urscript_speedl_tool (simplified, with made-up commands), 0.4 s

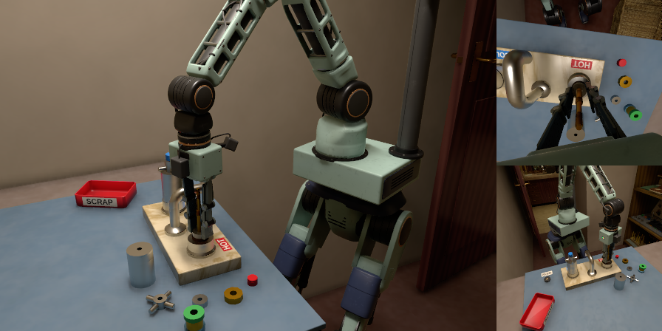R -104 472 806, 1 100 1, 74 0 -68, 30. Base. Camera 581, 0 39 92, 100 0 0

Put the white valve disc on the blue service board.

speedl(in_tool([0.001, 0.000, -0.073, 0.00, 0.00, 0.00]), a=5)
rq_move(255)
set_base([0.000, 0.000, 0.000])
